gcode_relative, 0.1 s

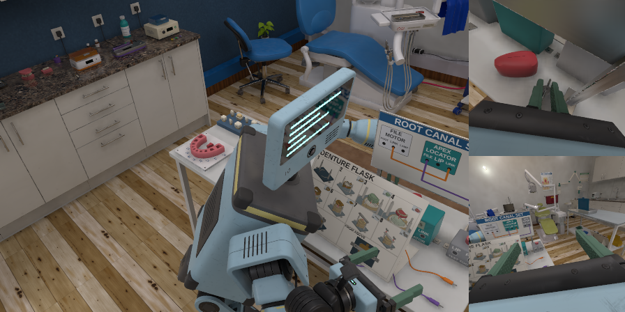R 326 -369 1274, 87 48 -7, 48 -86 13, 110. L 556 314 886, -22 -80 -56, -96 28 -1, 16. Base. Camera 93 -865 1969, -11 79 -61, 99 7 -9

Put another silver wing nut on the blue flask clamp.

T2 G91 G1 X0.6 Y7.5 Z3.0 A0.3 B0.0 C2.2 S10.4
